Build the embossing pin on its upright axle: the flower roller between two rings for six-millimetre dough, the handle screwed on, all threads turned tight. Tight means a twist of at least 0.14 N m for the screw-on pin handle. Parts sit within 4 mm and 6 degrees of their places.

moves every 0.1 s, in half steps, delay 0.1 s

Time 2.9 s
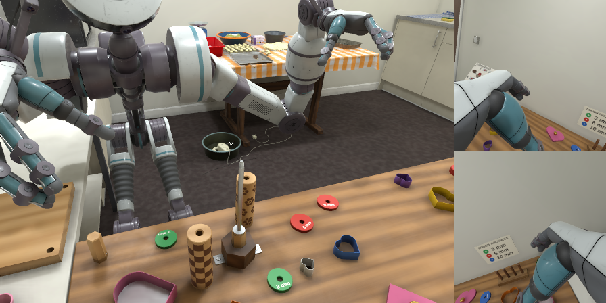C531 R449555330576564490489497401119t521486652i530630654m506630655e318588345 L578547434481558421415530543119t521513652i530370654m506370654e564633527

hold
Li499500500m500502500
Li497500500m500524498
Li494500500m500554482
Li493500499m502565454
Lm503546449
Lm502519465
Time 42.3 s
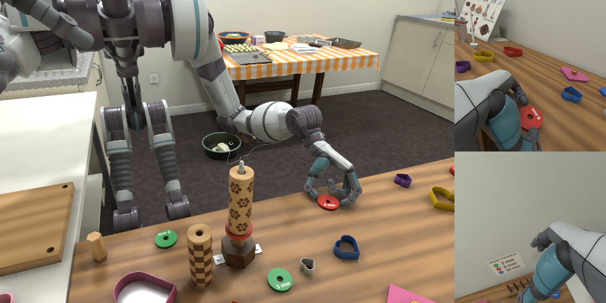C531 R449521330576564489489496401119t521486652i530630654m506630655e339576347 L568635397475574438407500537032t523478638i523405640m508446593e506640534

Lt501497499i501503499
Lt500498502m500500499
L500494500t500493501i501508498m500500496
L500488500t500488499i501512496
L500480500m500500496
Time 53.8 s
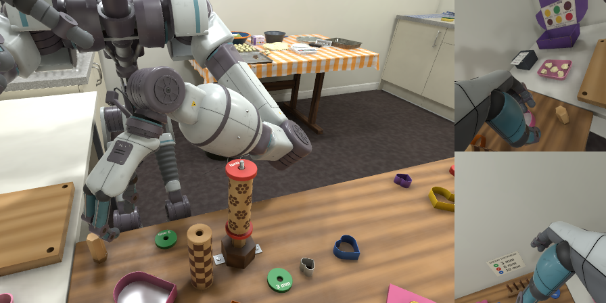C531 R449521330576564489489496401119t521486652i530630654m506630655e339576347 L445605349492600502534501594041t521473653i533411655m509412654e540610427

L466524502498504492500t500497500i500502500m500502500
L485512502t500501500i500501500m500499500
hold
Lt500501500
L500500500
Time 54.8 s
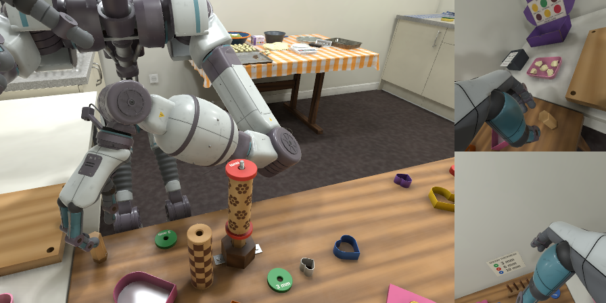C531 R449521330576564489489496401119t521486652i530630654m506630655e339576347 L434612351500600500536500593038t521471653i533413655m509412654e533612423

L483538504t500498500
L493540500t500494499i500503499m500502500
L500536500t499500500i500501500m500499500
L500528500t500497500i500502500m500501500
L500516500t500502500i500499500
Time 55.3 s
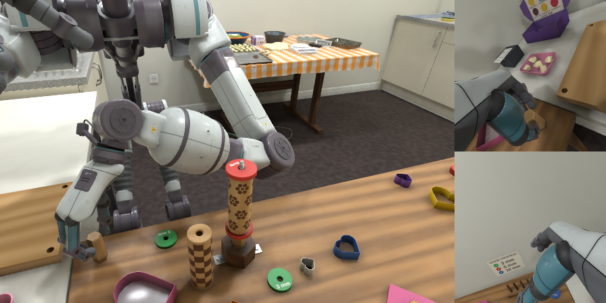C531 R449521330576564489489497401119t521486652i530630654m506630655e339576347 L430622352500600500534500594033t521468653i533416654m509414654e530617426

Lt500501500
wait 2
Lt500499500
Lt500496500i500504500m500504500
Li500508500
Lt500496500i500504500m500504500
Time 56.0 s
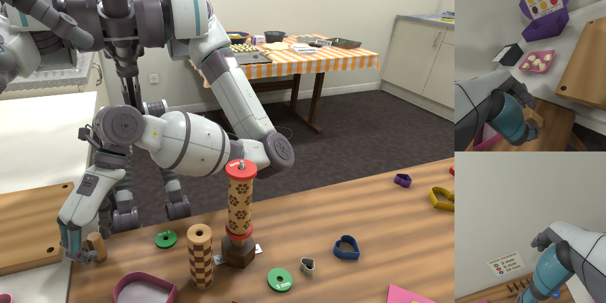C531 R449521330576564489489496401119t521486652i530630654m506630655e339576347 L430624352500600500534500594029t521467653i533417654m509417654e530618427

Lt500497500i500504500m500504500
Lt500497500i500503500m500504500
Lt500501500i500499500m500501500
Lt501492498i499503499m500502499
Lt502483495i499508497m500506497
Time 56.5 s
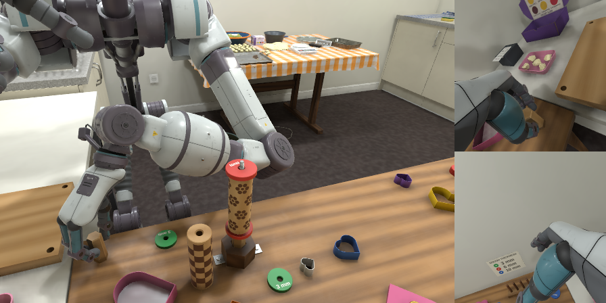C531 R449521330576564489489496401119t521486652i530630654m506630655e339576347 L430624352500600500534500594023t521464653i534420655m509422654e530618427

Lt503476492i499512496m500509496
Lt503482495m500506498
L500496500t503487497i498511497m500504499
L500492500
L500484500
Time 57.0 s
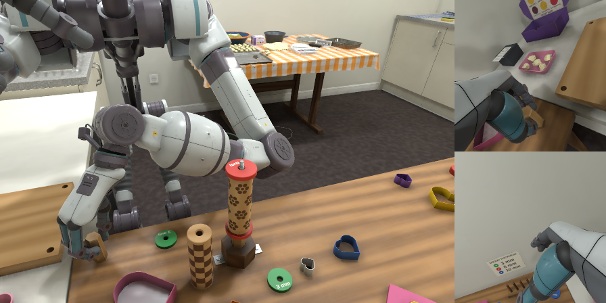C531 R449521330576564489489496401119t521486652i530630654m506630655e339576347 L430623352500600500534500594017t520460652i534421654m509424653e530618427

L499476502t503488497i498510498m500503499
L499474502t503489497i498509498
L500478500m500502499
Lt503491497
Lt503491498i499508498m500501500
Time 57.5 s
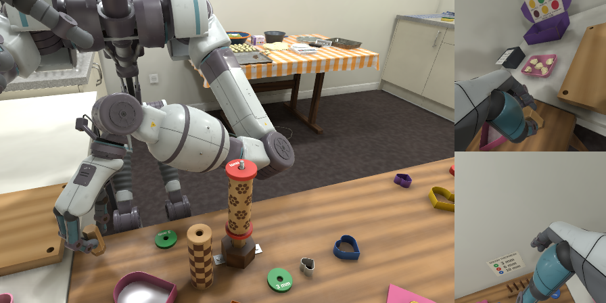C531 R449521330576564489489496401119t521486652i530630654m506630655e339576347 L430618352500600500534500594017t521460652i534421655m509424653e530616425

L500500500t503492498
Lt503491498
L500496500t503492498
L509484501500496500500
L521466504500492500500
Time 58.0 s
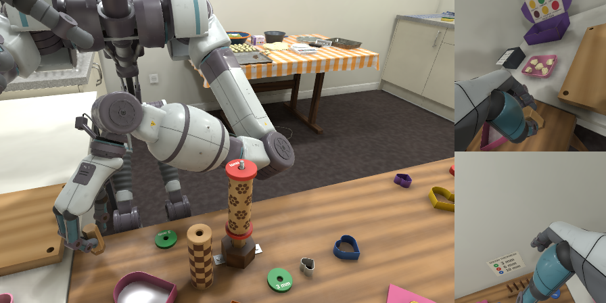C531 R449521330576564489489497401119t521486652i530630654m506630655e339576347 L430617352500600500534500594018t521461652i534421655m509424653e530616424

L538446507500486500500
L552428511500480500500e519470484
L561422515500476500500e525464483
L568420516501476498500t502490497i498509497m500502499e543444480
L571420518501476498500t503488497i498510497e572410479
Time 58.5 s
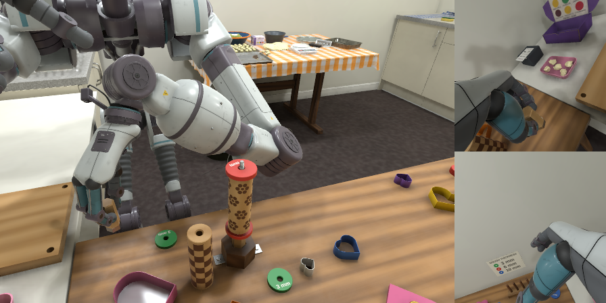C531 R449521330576564489489497401119t521486652i530630654m506630655e339576347 L443600355499600499518501598018t521461652i534421655m509424653e534610421

L573420519501476498500m500503499e593380483
L574424520501474498500t503485496i499512497m500504499e599366493
L577426524501474498500e596362508
L578426523502474501500e591362524
L578428523502474501500t503487497e584360536
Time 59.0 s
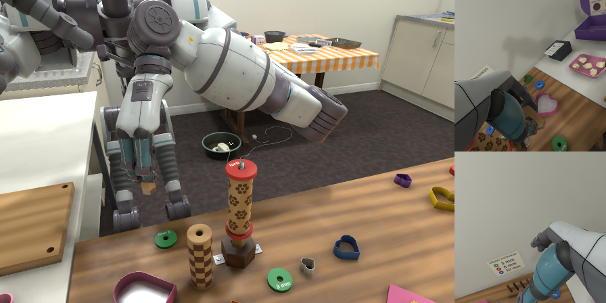C531 R449521330576564489489497401119t521486652i530630654m506630655e339576347 L463580360500600499494501600017t521460652i535421655m509425653e557580419

L582428520502474501500t503488497i498509497m500502499e577360550
L583432519500474500500t503490497e569362564
L587436516500472500500t503491498i498508498m500501500e559372572
L589442513502472501500i498509497e548400575
L594452504502472501500t503493498i498508497m500499500e537444570
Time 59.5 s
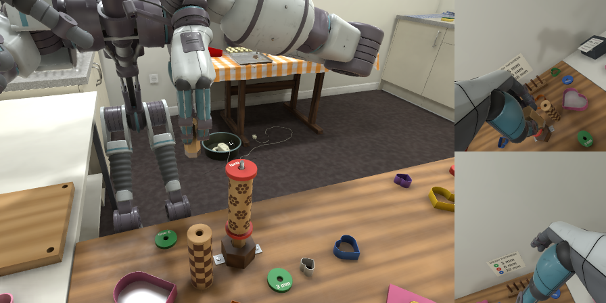C531 R449521330576564489489497401119t521486652i530630654m506630655e339576347 L486562365500600499469501595017t521461653i534421655m509425653e577544434

L599464496500472500500t503494499i498507498e528474565
L598480486501474498500t503494499m500499500
L589490478501476498500t503492498i499508498m500501500
L566500477500480500500t503490498m500502500
L542504481498486499500t503488497i499509497
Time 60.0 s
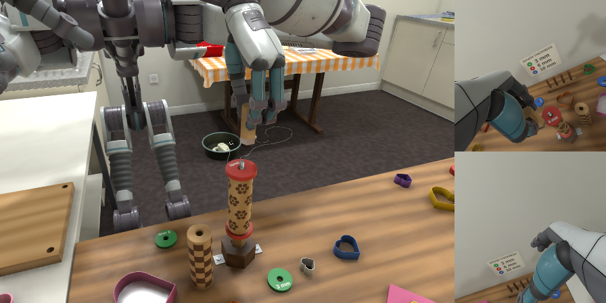C531 R449521330576564489489496401119t521486652i530630654m506630655e339576348 L511555362499600500447499585018t521462653i534421655m509424653e584536450

L519504488499494497500m500502499
Lt503494499i498507498m500499500
hold
hold
L487500494i499507498
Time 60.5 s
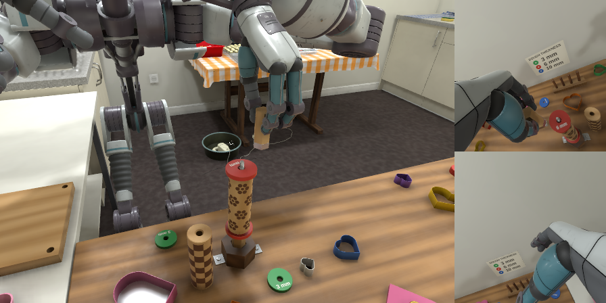C531 R449521330576564489489496401119t521486652i530630654m506630655e339576348 L515556360500600500444500583019t522462653i533421655m509424654e585537452

L472502488e490494470
L459506479e488482462
L457508475t502495499i499505499m500501500e487474461
L469514481t502497499m500501500e489486472
L485516490m500500499
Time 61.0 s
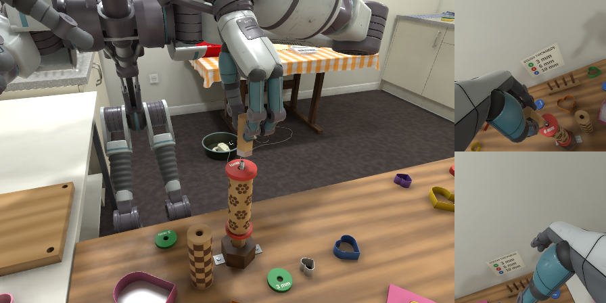C531 R449521330576564489489497401119t521486652i530630654m506630655e339576347 L506557356501600500444500583019t522462653i533421655m509424654e582533444

L497512498t501495499
Lt501493499m500501500
Lt501494499i500505499m500500501
hold
Lt501493498i499506498m500501499
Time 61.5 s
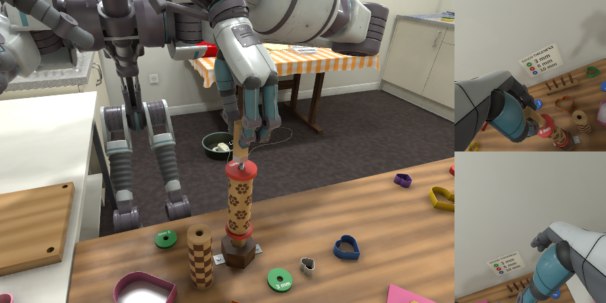C531 R449521330576564489489496401119t521486652i530630654m506630655e339576348 L505559355500600500444500583019t522462653i534421655m509424654e581533442

L504502498499500502500t501495499i499505499m500500499
L508504495t501497499i499504499m500499500
L508506495t502495499i499505499m500500501
L505508496i499506498m500501500
L504508498t502496499i500505498m500501500
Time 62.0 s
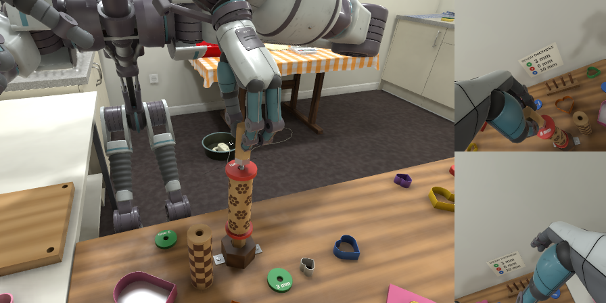C531 R449521330576564489489496401119t521486652i530630654m506630655e339576348 L506560354500600500444500583020t521463653i533421655m509424654e582534443

L503508499
L503506499i499504499
L503506499t501495499
L503506499t501494499
L501506498i499505499
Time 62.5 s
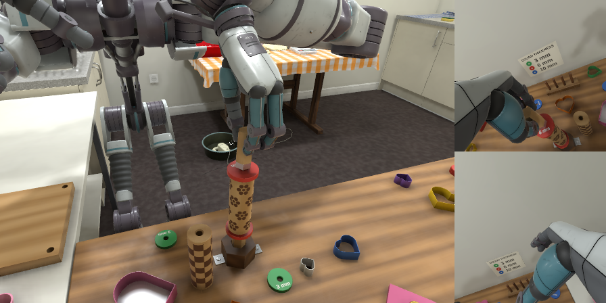C531 R449521330576564489489496401119t521486652i530630654m506630655e339576348 L507562354500600500444500583020t522463653i533421655m509424654e582535444

L500506500
L499508502i500506499m500501500
L500500500t502493498
Li499506498
Lt501492498i499507498m500502499
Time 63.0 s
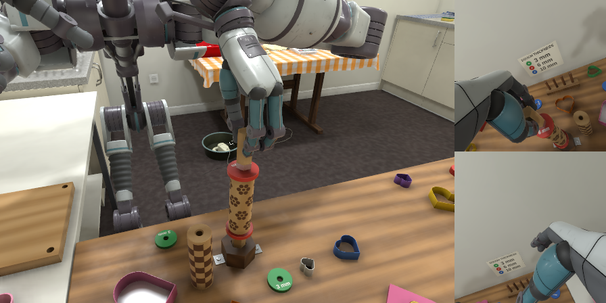C531 R449521330576564489489496401119t521486652i530630654m506630655e339576348 L507563354500600499444500583018t522462653i534421655m509425654e582536444

hold
hold
hold
L498498499500506500500m500501500
L497498498501518498500
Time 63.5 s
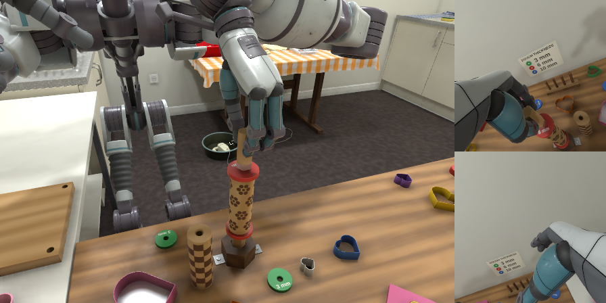C531 R449521330576564489489496401119t521486652i530630654m506630655e339576348 L507563354500600500444500583018t522462653i534422655m509426653e582536444

L497500498501552498500t502491498i498508498
L500500500500584500500t502489498i498509498e526500580
L503498502499594502500t502488497i498509497m500502499
L503498502501590503500e520506567
L501500498501588503500
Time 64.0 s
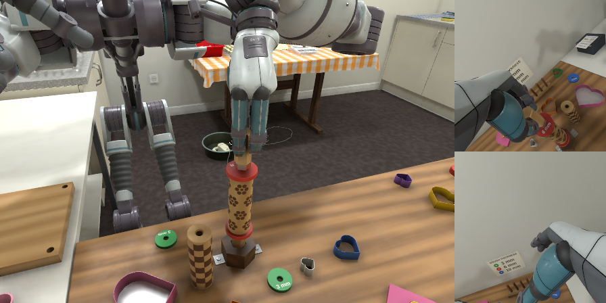C531 R449520330576564489489496401119t521486652i530630654m506630655e339576348 L507563354501600501502499600017t522462653i534422655m509426653e586537457

L499498497499586502500
L501498498499584502500
L502498501501584503500e494512482
L500498500501586503500
L501498498501590503500
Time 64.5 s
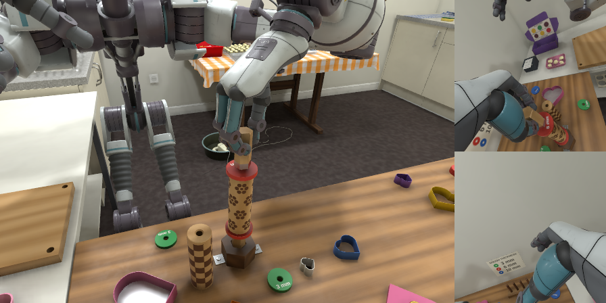C531 R449521330576564489489496401119t521486652i530630654m506630655e339576347 L507563354501600500573500568017t522461653i534422655m509426653e587540460

L501496498502596501500e476516426
L501496498503590499500t501493498i499506498m500501500
L498496499503558499500t500498500i500502500m500501500
L499496502503512499500t500501500i499500500m500499500
L501498503501454498500i500499500
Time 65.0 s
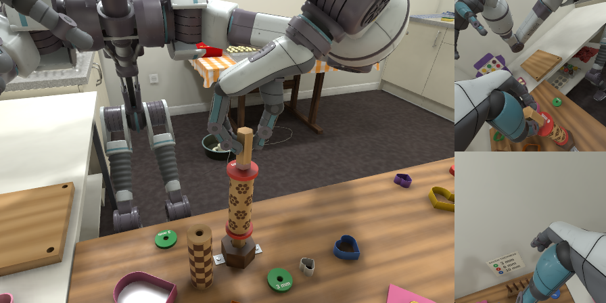C531 R449521329576564489489497401119t521486652i530630654m506630655e339576348 L507563353499600500600501507019t522462653i534421655m509426654e582544445

L501498503500414500500t500501500m500499500e527480574
L500498504499406502500i500499500m500498500
L499500502499408502500t500504500i500497500m500496500
L498502499499412502500t500505499i500495499m500494500
L498502499497414501500m500493500e509478534
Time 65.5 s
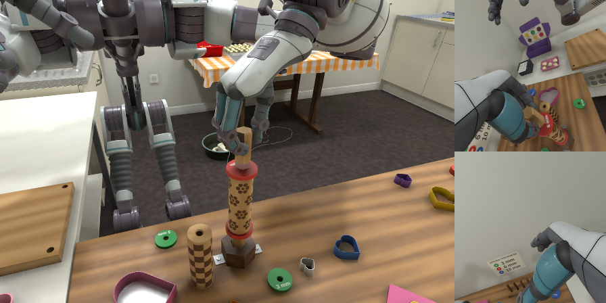C531 R449521330576564489489496401119t521486652i530630654m506630655e339576348 L507563353500600501568499573026t521466653i534417655m509422653e587540459

L500500500498414499500t500502500i500499500m500496501
L499498502498414499500t500500501i500501500m500498501e496512481
L500500500498414499500i500500501e484544450
L499504497498410499500t500496500i500503500m500503500e478538432
L499502497498404499500t500494500i500505500m500505500
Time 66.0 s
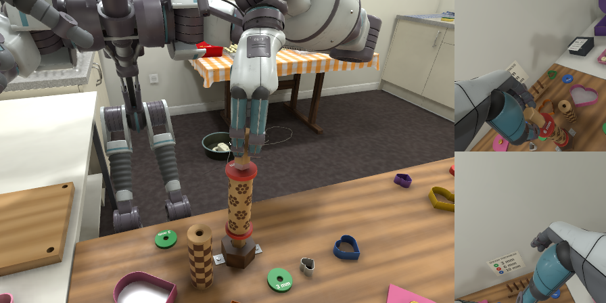C531 R449520330576564489489496401119t521486652i530630654m506630655e339576347 L507563354499600501495499600032t521468654i534415655m509417654e586542458

L497500501499426497500t500499500i500506500m500505500
L497498501499464497500i500506500m500505500
L500500500501518498500t501497500i500501500m500500499
L502500501501568498500t501491498i499502499m500501499
L503500502501590498500t501487497i499503499m500502499e526496575
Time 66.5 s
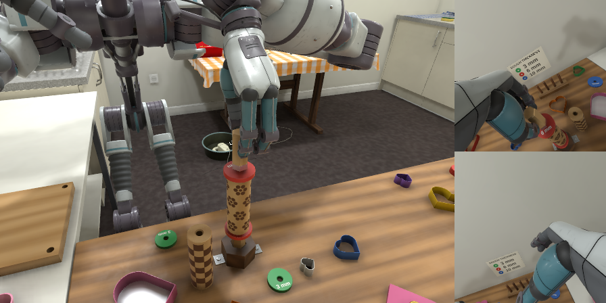C531 R449521330576564489489497401119t521486652i530630654m506630655e339576348 L506563353500600500467500595024t521466654i534420655m509422654e583543447

L503500502500592500500t501488497i499506498m500504499
L500498500499590502500t501489497i499508497m500504499e514502549
L498500499499590502500i499509497
L498498499501590503500
L501498498501590503500t502491498
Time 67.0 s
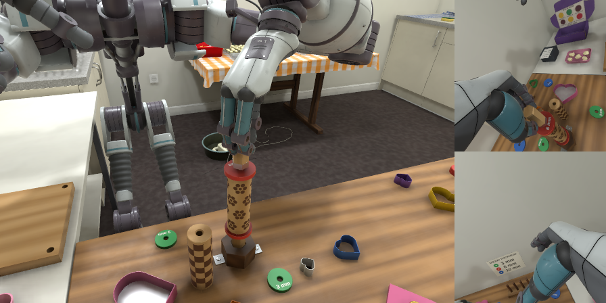C531 R449521330576564489489496401119t521486652i530630654m506630655e339576347 L507563354502600500549499587018t520461653i534419655m509427653e587544460

L501498498501592503500
L500496500502596501500e480512441
L498498499502602501500
L498496499502584501500t501495499i499505499
L498498499502546501500t500501500i500500501
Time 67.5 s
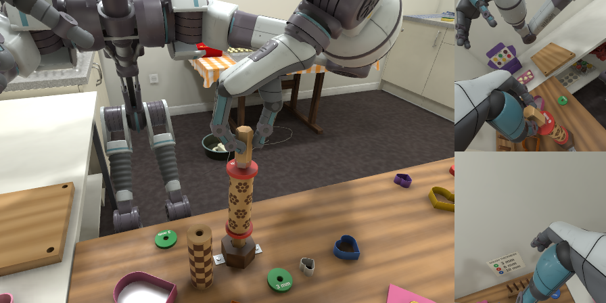C531 R449521330576564489489496401119t521486652i530630654m506630655e339576347 L507563353500600499598500518018t520461653i534419655m509427652e583549448

L499498502501494498500i500499500m500499500
L500498504503440499500t500501500
L500500504502408501500t500501500i500499499m500498500e531480578
L501500503499402502500m500498500
L500500500497406501500t500504500i500496500m500496500
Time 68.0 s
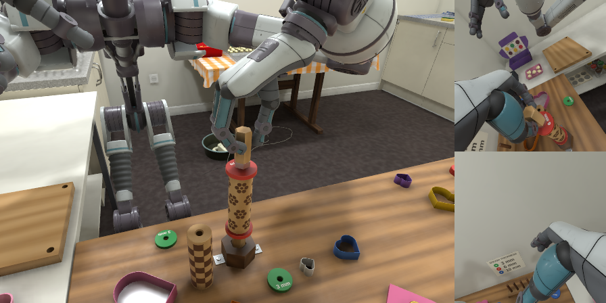C531 R449521330576564489489496401119t521486652i530630654m506630655e339576348 L507563353500600501585499552021t520463653i534417655m509425653e584548451

L498500499497410501500i500498500
L498500499497412501500m500497500
L498500499497410501500t501501500i500501500m500497501e497510493
L500502500498408499500t501501500m500496501e483544456
L500502500500406500500t501496500i500503500m500501502e476540436
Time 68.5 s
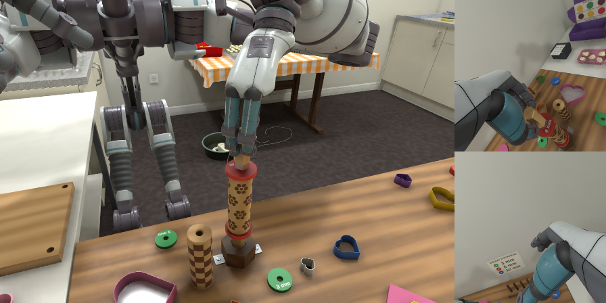C531 R449520330576564489489496401119t521486652i530630654m506630655e339576348 L507562353500600500518500598028t520466653i534415655m509420653e587545459

L498502499500402500500i500505500
L498498499499418497500t501499500i500505500m500504500
L498498499499456497500t501502500i500505500m500504500
Lt501497499i499501499m500501499
L502500501499498497500t501490498i499501499m500502499
